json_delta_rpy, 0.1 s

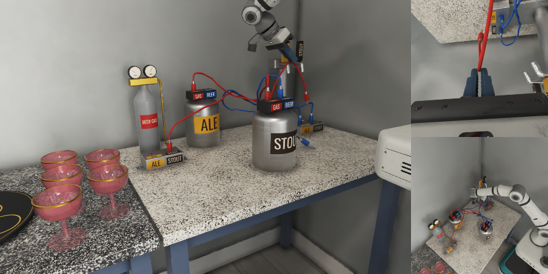R 641 45 312, -9 -68 -73, 100 -3 -9, 5. Camera -240 733 375, 89 -34 -31, -37 -93 -4

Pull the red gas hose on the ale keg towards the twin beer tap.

{"arm": {"position": {"x": -7.8, "y": -8.0, "z": -5.8}, "rotation": {"roll": 0.0, "pitch": -0.2, "yaw": -3.8}}}
